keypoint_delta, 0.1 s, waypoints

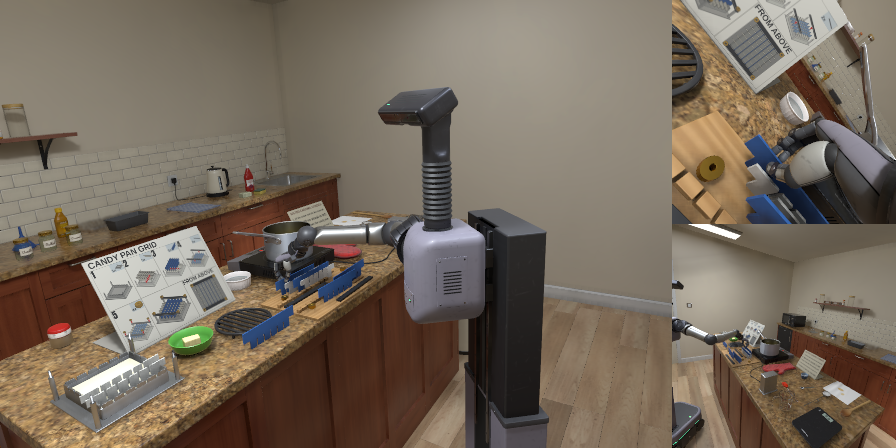R -232 589 1525, -9 99 6, -85 -11 52, 9, tips 13 28 104, 20 50 105, 5 50 105, -8 34 55. Base. Camera 657, -2 26 97, 100 8 0

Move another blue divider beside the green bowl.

R500499500494499503506501496t500504500i500496500m500496500r500500500 B500500500
